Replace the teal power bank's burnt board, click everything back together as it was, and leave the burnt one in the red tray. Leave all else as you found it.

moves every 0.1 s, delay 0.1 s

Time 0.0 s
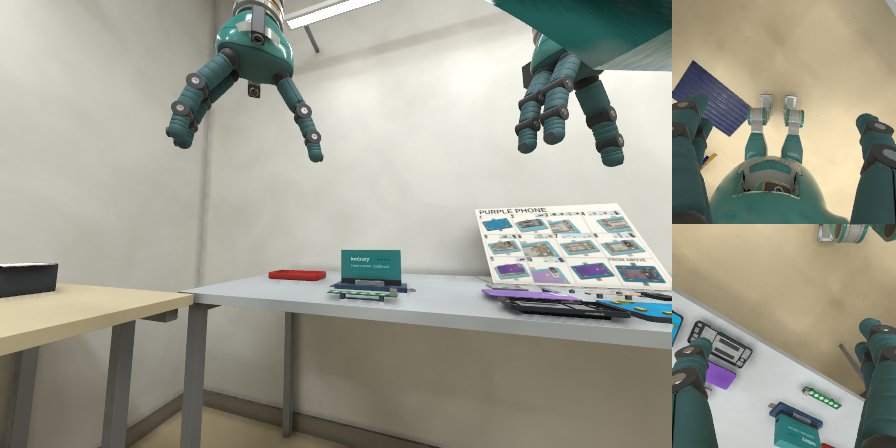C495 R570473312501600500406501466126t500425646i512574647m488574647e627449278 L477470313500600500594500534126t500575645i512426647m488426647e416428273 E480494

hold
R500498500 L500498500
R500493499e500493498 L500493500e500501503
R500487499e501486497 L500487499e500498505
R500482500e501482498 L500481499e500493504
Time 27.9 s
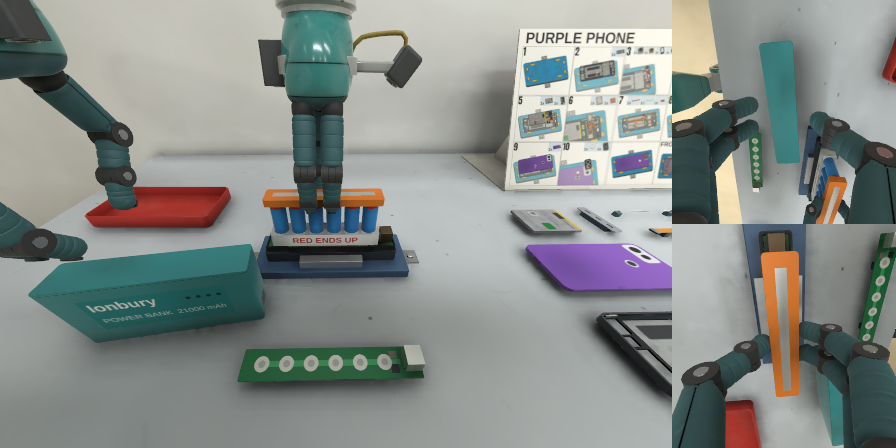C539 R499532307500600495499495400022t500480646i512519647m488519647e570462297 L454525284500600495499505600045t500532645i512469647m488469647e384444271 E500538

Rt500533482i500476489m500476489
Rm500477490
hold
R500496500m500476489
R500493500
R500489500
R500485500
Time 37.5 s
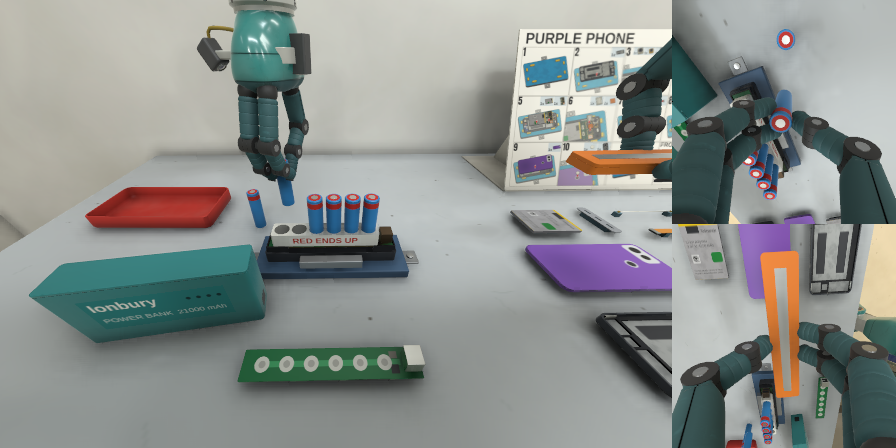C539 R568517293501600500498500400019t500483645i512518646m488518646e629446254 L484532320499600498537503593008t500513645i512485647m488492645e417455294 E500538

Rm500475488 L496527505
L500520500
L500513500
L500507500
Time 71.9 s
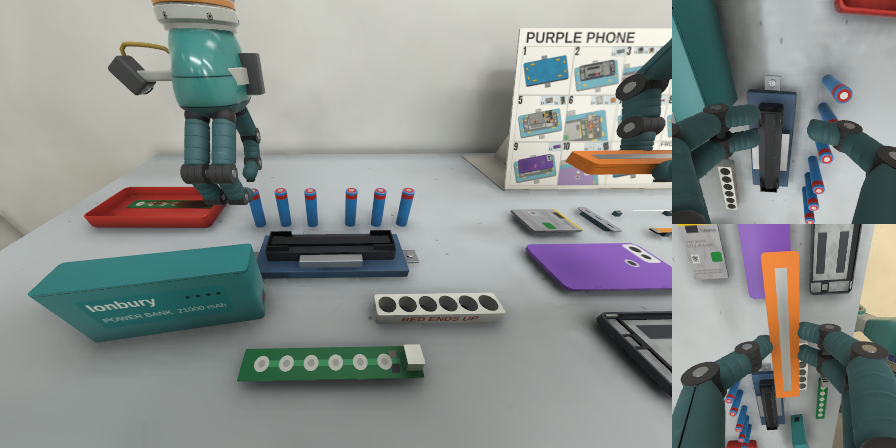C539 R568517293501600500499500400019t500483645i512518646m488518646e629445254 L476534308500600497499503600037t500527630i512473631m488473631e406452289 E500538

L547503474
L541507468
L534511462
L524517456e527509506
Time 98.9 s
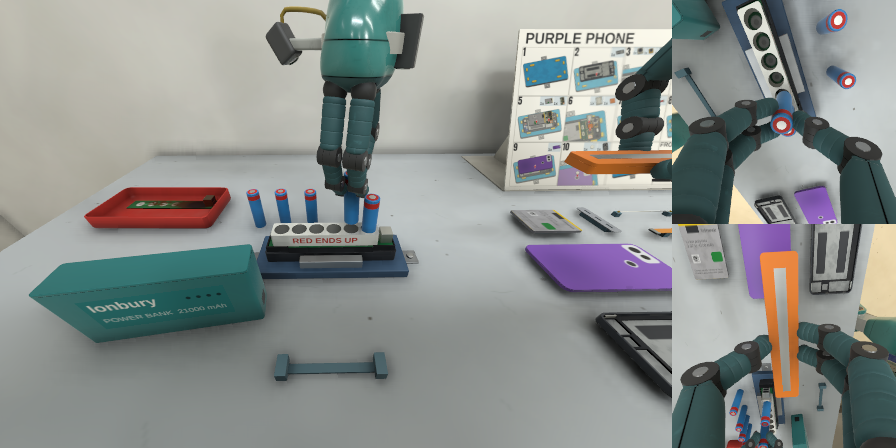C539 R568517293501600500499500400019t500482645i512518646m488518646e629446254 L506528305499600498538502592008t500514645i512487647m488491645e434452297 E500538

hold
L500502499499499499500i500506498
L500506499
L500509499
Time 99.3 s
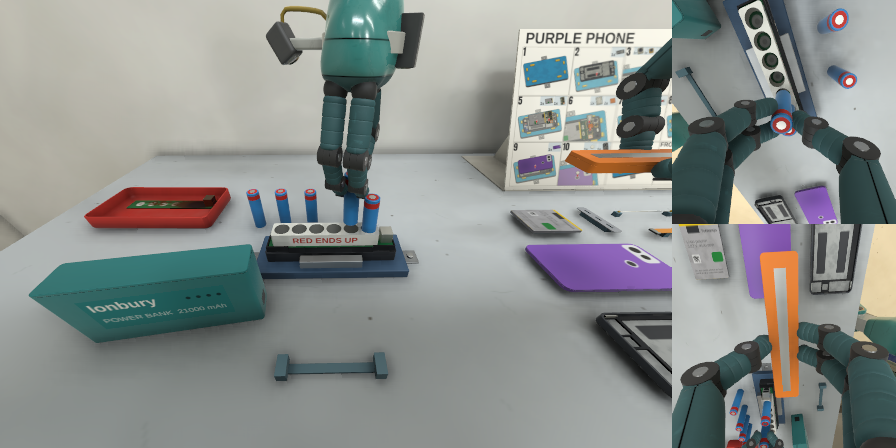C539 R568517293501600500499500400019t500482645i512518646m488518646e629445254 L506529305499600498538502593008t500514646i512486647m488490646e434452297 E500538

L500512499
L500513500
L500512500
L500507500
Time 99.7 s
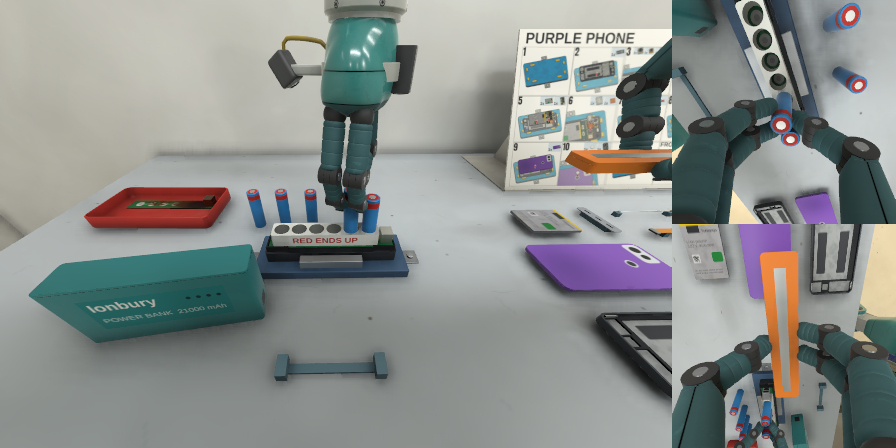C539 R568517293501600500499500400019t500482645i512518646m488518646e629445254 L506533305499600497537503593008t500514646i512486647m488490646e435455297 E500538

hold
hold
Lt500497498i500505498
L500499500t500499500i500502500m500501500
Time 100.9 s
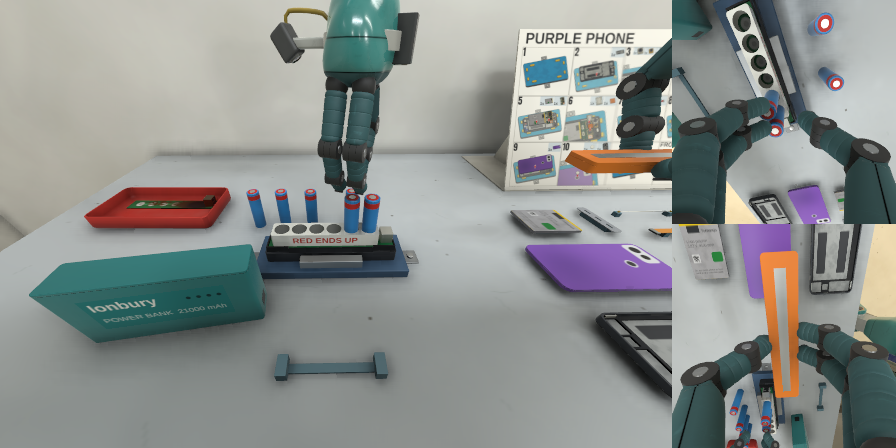C539 R568517293501600500499500400019t500482645i512518646m488518646e629445254 L507527310500600497537503593025t500522646i512479647m488481646e435453297 E500538

L503515537
L502525525
L501524512
L500517504
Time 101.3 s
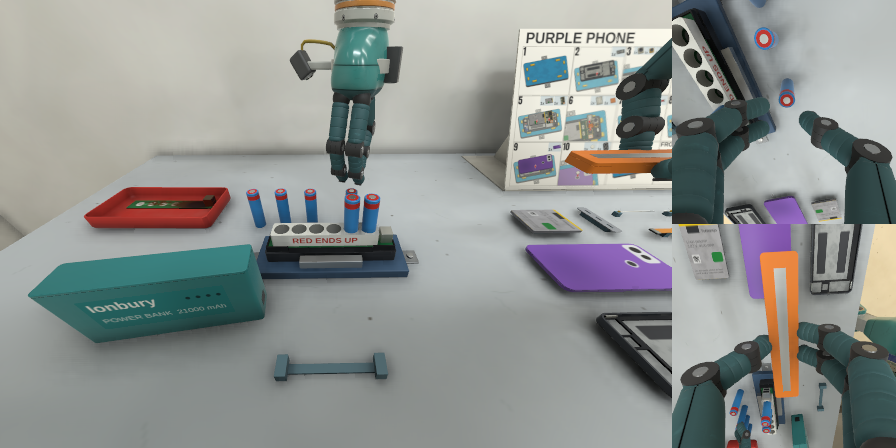C539 R568517293501600500499500400019t500482645i512518646m488518646e629445254 L508534324499600497537503593026t500522646i512479646m488479646e440458298 E500538

L500508500
hold
hold
hold
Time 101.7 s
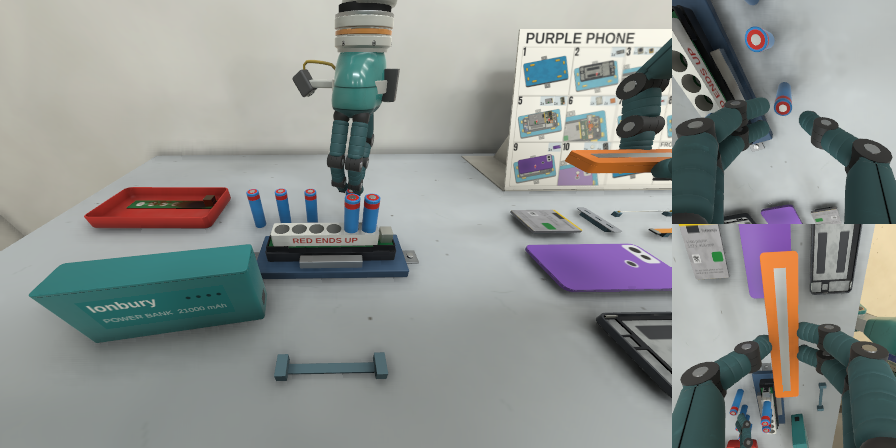C539 R568517293501600500499500400019t500482645i512518646m488518646e629445254 L508537324500600497537503593026t500522646i512479646m488479646e441461298 E500538

L500503501501500500500
L500507501501501500500
L500512500
L500514500t500495500i500504500m500504500
L500513500t500494500
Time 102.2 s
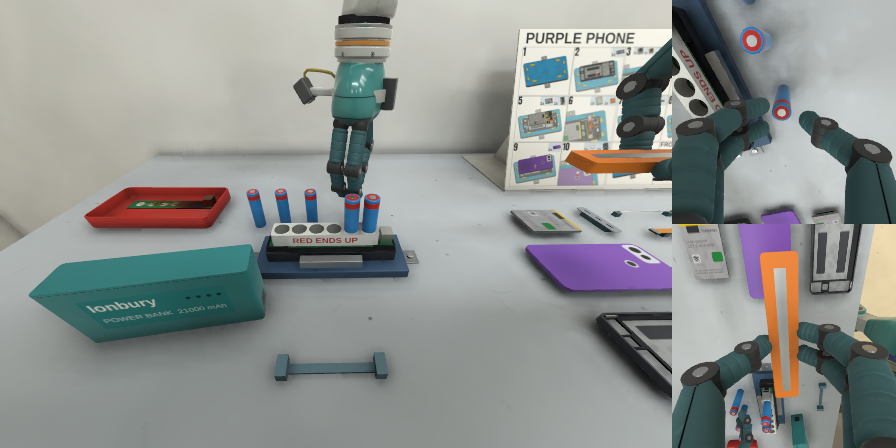C539 R568517293501600500499500400019t500482645i512518646m488518646e629445254 L508540325499600498538502592026t500522646i512479646m488479646e441462298 E500538

L500510500t500494500i500504500m500505500
Lt500494500i500504500m500505500
L500501500t500494500i500504500m500505500
L500500500i500505500m500505500
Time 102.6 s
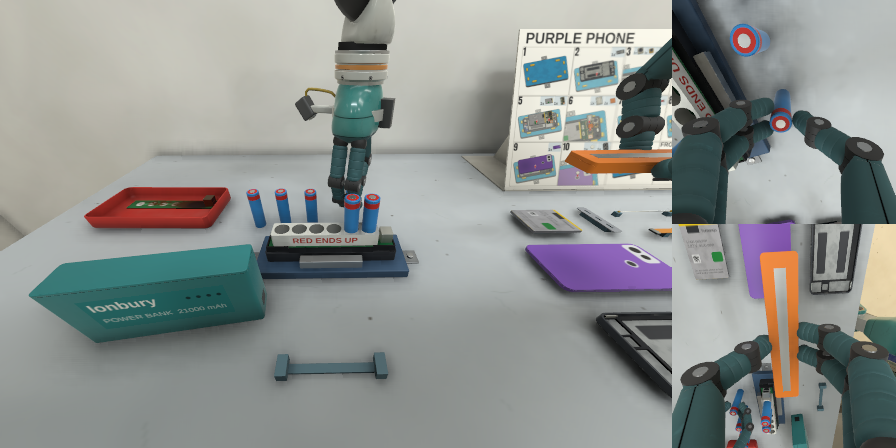C539 R568517293501600500499500400019t500482645i512518646m488518646e629445254 L508544325500600498538502592014t500515646i512484646m488484646e442465298 E500538

Lt500498499i500501500m500501500
Lt500496498i500504499m500501499
Lt500493496i500506497m500503498
L500499500
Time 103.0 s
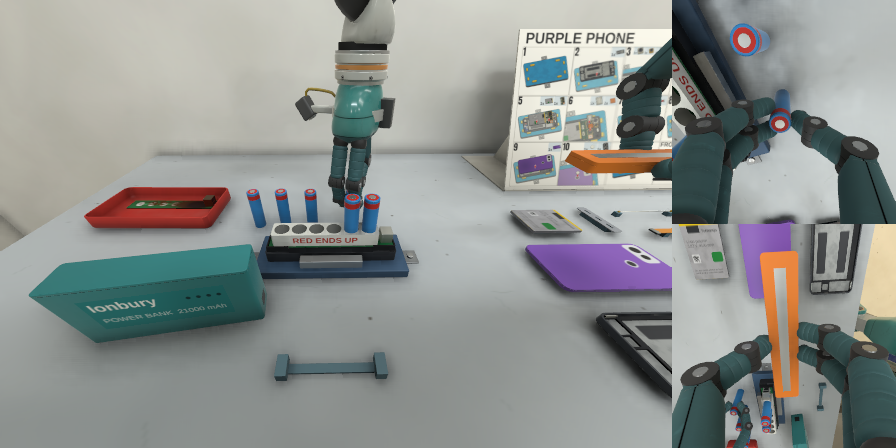C539 R568517293501600500499500400019t500482645i512518646m488518646e629445254 L508544325500600498538502592010t500513646i512484647m488488646e442465298 E500538

L500495500t500492497i500507497m500504499
L500488500t500493498i500508497
L499476498t500496499i500506498m500501500
L497468494
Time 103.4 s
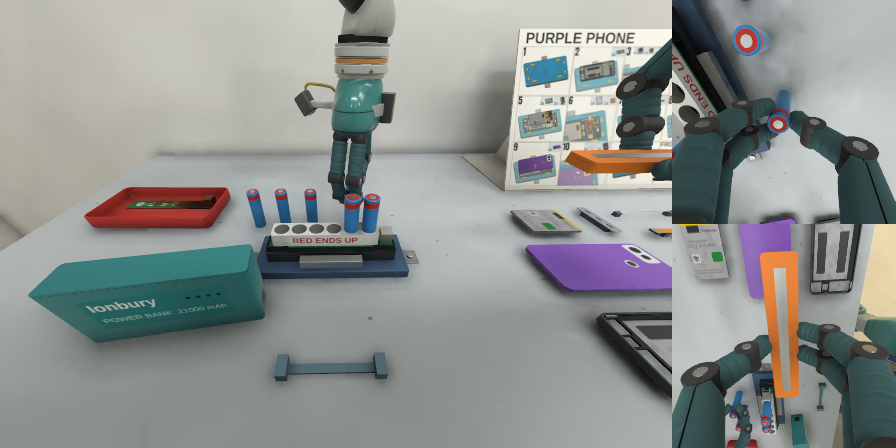C539 R568517293501600500499500400019t500482645i512518646m488518646e629445254 L508542325500600498538502592008t500512645i512484646m488489646e442464298 E500538

L491468483
L485475470
L485484464e477482496
L489494464t500495498i500507498m500502499
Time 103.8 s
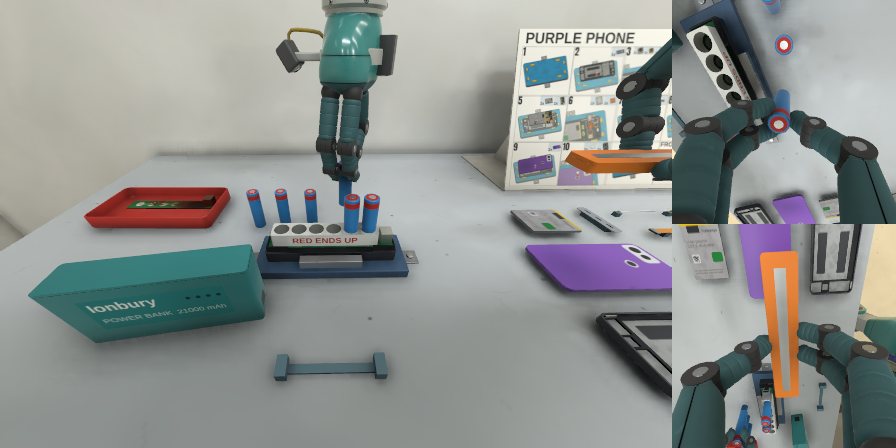C539 R568517293500600500499500400019t500482645i512518646m488518646e629445254 L504529317500600499538501592008t500512645i512484646m488489646e434455297 E500538

L493499473i500506498
L496502484
L499501493
Lt500496498m500501500
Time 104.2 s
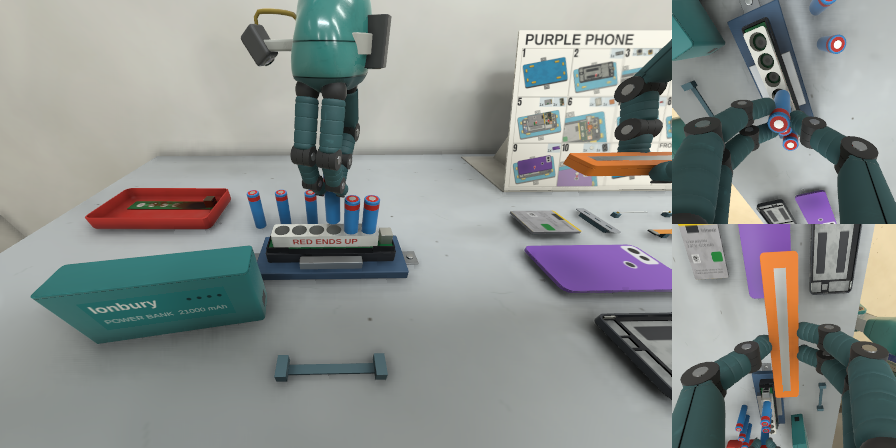C539 R568517293501600500499500400019t500482645i512518646m488518646e629446254 L501529306500600499538501593008t500512645i512484647m488489646e429452296 E500538

hold
hold
L500501500499500501500
L501502500
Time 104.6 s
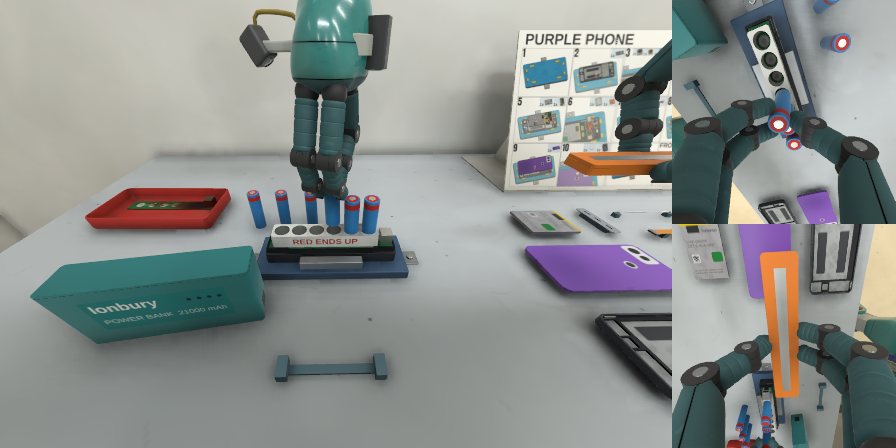C539 R568517293501600500499500400019t500482645i512518646m488518646e629446254 L501529305499600498538502592008t500512645i512484647m488489646e429452296 E500538

L501503500498500500500
L501504501498500500500
L500507501
L500511500
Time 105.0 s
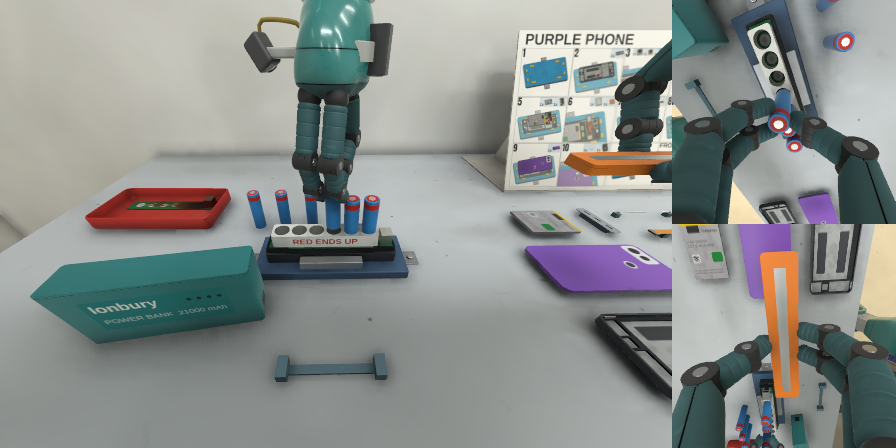C539 R568517293501600500499500400019t500482645i512518646m488518646e629446254 L501530305499600496538504592008t500512645i512484647m488489646e430453296 E500538

L500513499
L500512500
L500507500
hold
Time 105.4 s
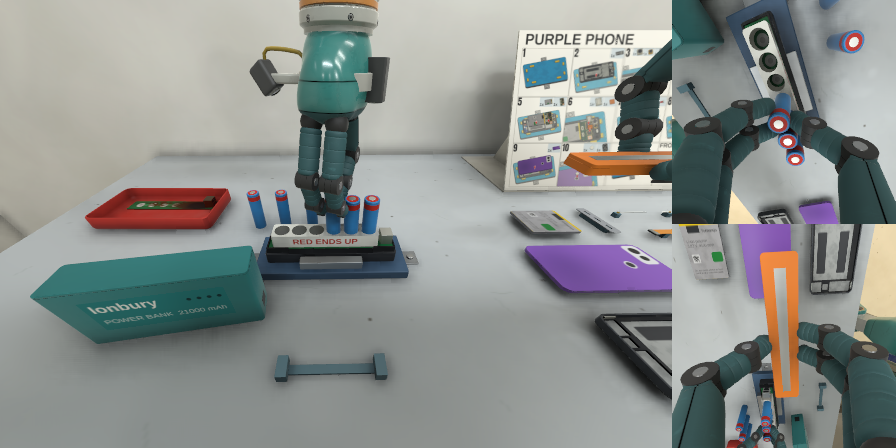C539 R568517293501600500499500400019t500482645i512518646m488518646e629446254 L501535305498600496538505592008t500512645i512484647m488489646e430456297 E500538

hold
Rt500531483i500477490m500477490
Lt500497499i500505498
L500499500t500499500i500502500m500501500
Lt500501500i500499500m500499500
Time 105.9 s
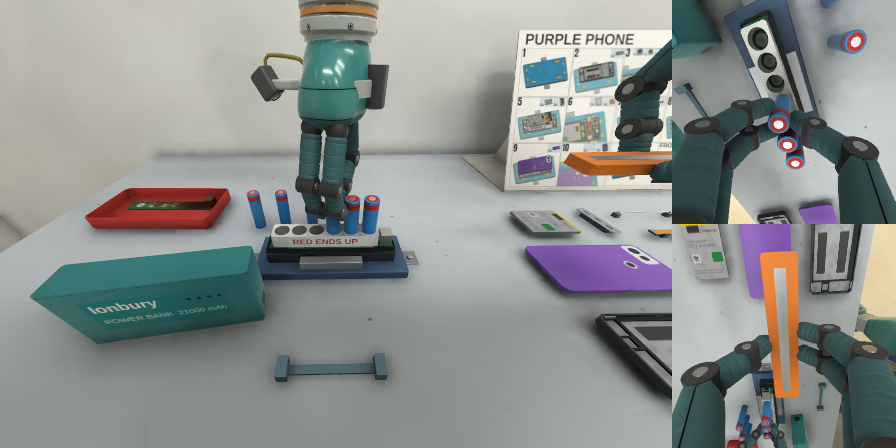C539 R568517293501600500499500400019t500482645i512518646m488518646e629446254 L501536305499600496538504592008t500512645i512484647m488489646e430457297 E500538

Lt500502500i500498500m500497500
L500499500t500503500i500497500m500496500
L500494500t500504500i500496500m500495500
L500488502t500507500i500495500m500493501
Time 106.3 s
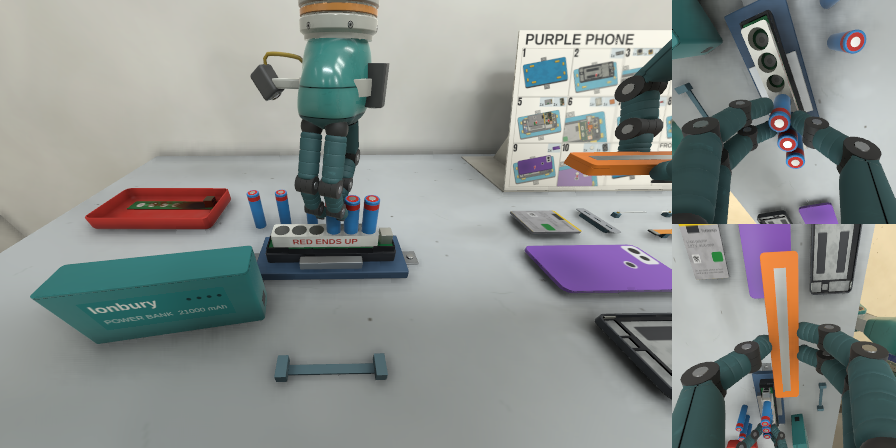C539 R568517293501600500499500400019t500482645i512518646m488518646e629446254 L501535305499600496538504592013t500515645i512482647m488487646e430457297 E500538

L496482509i500498500
L491480519501500500500t500504500
L485487532m500498500
L481499540501500500500
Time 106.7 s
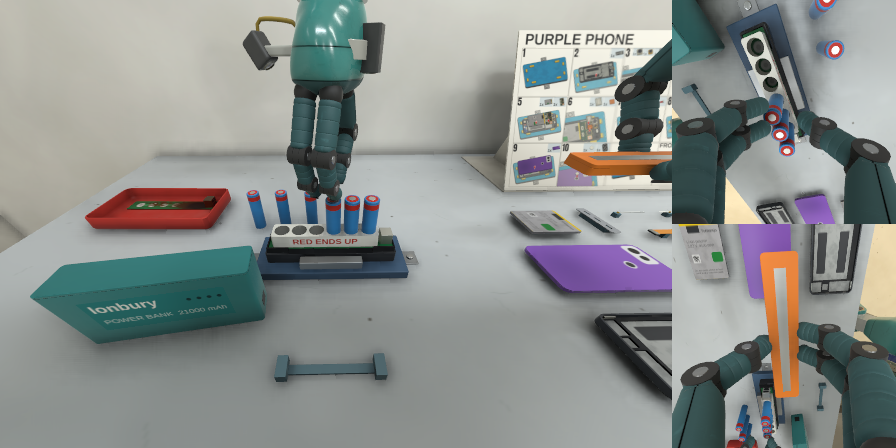C539 R568517293501600500499500400019t500482645i512518646m488518646e629446254 L499528309499600496538504592024t500521646i512479647m488480647e428453296 E500538

L482515535
L488526524501500500500
L495524512
L498516504
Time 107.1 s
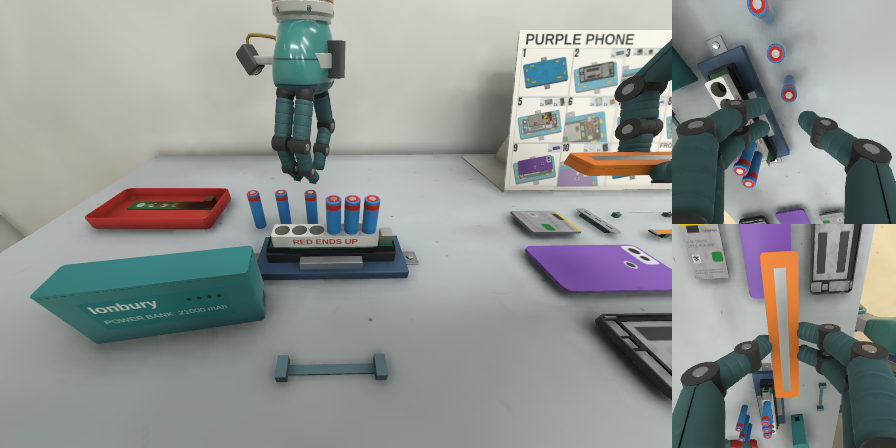C539 R568517293501600500499500400019t500482645i512518646m488518646e629446254 L493533323499600497538503592025t500522646i512479647m488479647e426457296 E500538

L500508500
hold
hold
L500500500
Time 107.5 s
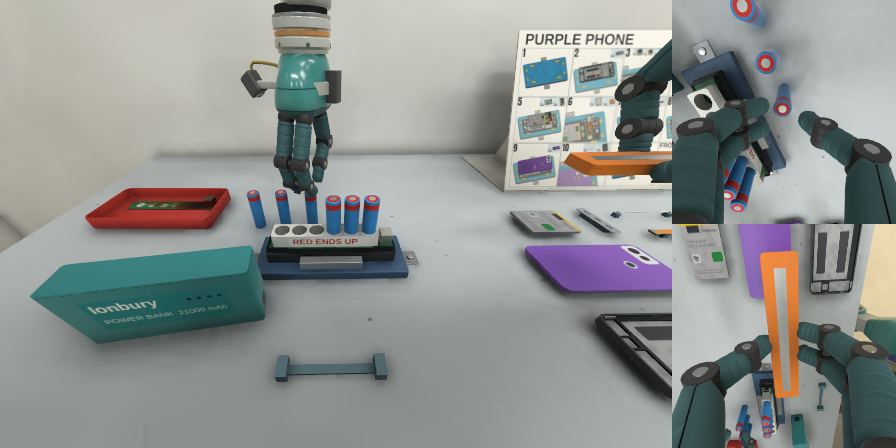C539 R568517293501600500499500400019t500482645i512518646m488518646e629446254 L492538324499600498538503593025t500522646i512479647m488479647e427460296 E500538

L500501500
L500504500
L500507500501499500500
L500511500
L500514500t500496500i500505500m500504500
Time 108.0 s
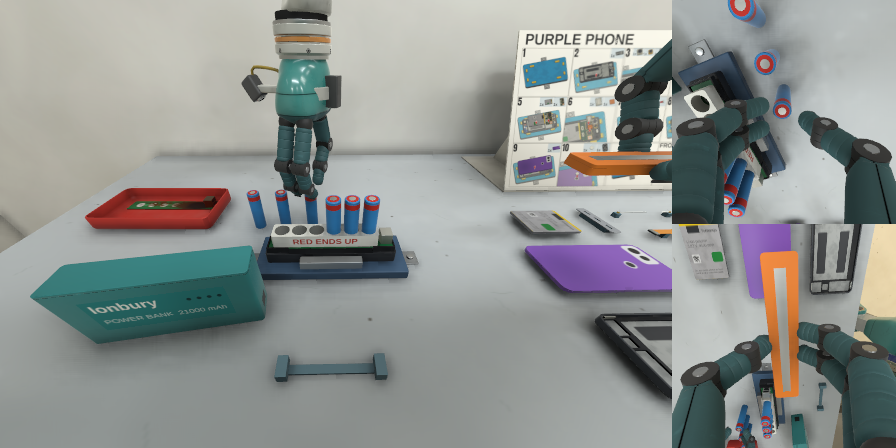C539 R568517293501600500499500400019t500482645i512518646m488518646e629446254 L492539324499600498537502593025t500522646i512479647m488479647e427460296 E500538

L500513500t500495500m500505500
L500509500t500495500i500506500m500505500
L500504500t500495500i500506500m500505500
Lt500495500i500506500m500505500
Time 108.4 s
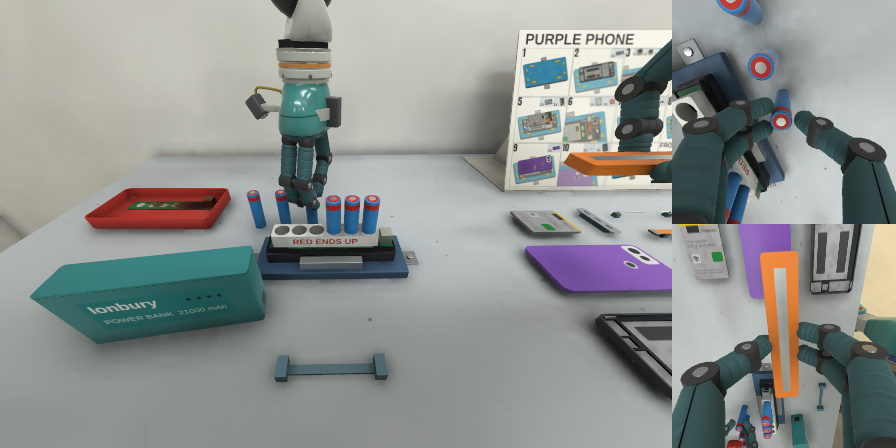C539 R568517293501600500499500400019t500482645i512518646m488518646e629446254 L492544324499600498537502593017t500517646i512483647m488484647e427463296 E500538

Lt500495500m500505500
Lt500498498i500503498m500501499
Lt500495497i500505497m500502498
L500501500
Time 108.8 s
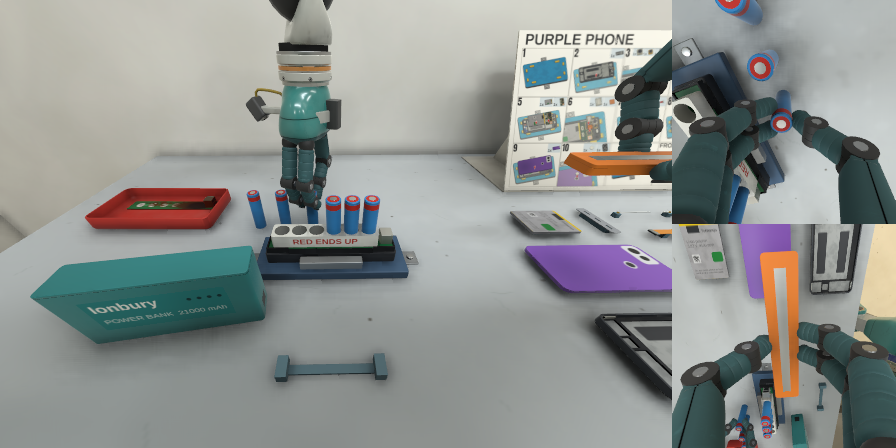C539 R568517293501600500499500400019t500482645i512518646m488518646e629446254 L492545324499600499537502593010t500514646i512486648m488488647e427464296 E500538

Lt500494498i500506498m500503499
Li500507498
L500497500
L500492500t500495499m500502500
